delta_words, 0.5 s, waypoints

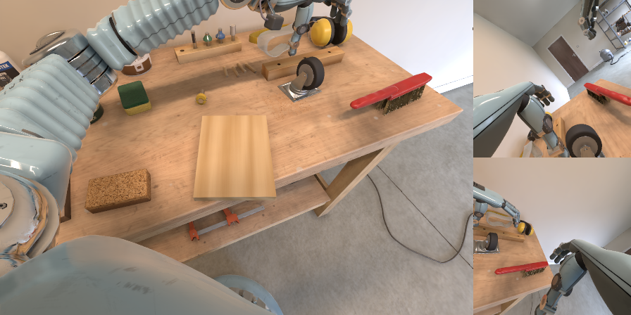R 355 145 284, 0 100 0, 39 0 92, 108, tips 16 23 126, 25 155 127, 7 155 127, -11 156 122, -28 156 103. L 183 235 504, 27 95 15, -84 31 -45, 108, tips 16 -23 126, 25 -155 127, 7 -155 127, -11 -156 122, -28 -156 103. Camera 393, 0 82 57, 100 0 0

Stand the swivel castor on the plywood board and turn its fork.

R right 0 L left 1 down 26 away 1 tipaway 0 close 13t500490502i500512500m500512500r500512500l500509503
